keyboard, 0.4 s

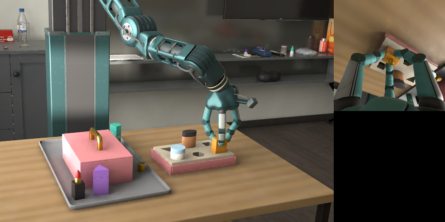R 176 440 1204, 6 100 0, -90 5 -43, 24, tips 0 -20 151, 18 10 152, -17 10 152. Base. Camera 514, 1 29 96, 100 -5 0

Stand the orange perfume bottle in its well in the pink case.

> a1 f17 x15 thumb 0 -3 1 index 4 1 1 middle -4 1 2
